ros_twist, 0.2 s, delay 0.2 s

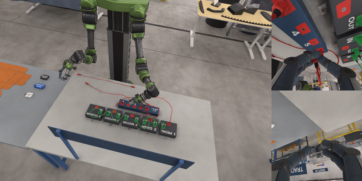R 640 -268 216, 78 -23 -59, 39 91 15, 23, tips 0 -21 145, 12 19 147, -12 19 147. L 652 322 113, -15 -56 -81, 87 -47 16, 0, tips 0 9 144, 12 0 143, -12 -14 147. Base. Camera 1399 439 1203, -63 -7 -78, -22 97 8

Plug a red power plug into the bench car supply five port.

right_twist: {linear: {x: 0.000, y: 0.000, z: 0.000}, angular: {x: 0.00, y: 0.00, z: 0.00}}
right_gripper: {position: 0.023}
right_thumb: {thumb_x: 0.000, thumb_y: 0.000, thumb_z: 0.000}
right_index: {index_x: 0.000, index_y: 0.000, index_z: 0.000}
right_middle: {middle_x: 0.000, middle_y: 0.000, middle_z: 0.000}
left_twist: {linear: {x: -0.003, y: 0.000, z: -0.002}, angular: {x: 0.00, y: 0.00, z: 0.00}}
left_gripper: {position: 0.000}
left_thumb: {thumb_x: 0.000, thumb_y: 0.000, thumb_z: 0.000}
left_index: {index_x: 0.000, index_y: 0.000, index_z: 0.000}
left_middle: {middle_x: 0.000, middle_y: 0.000, middle_z: 0.000}
cmd_vel: {linear: {x: 0.000, y: 0.000}, angular: {z: 0.00}}
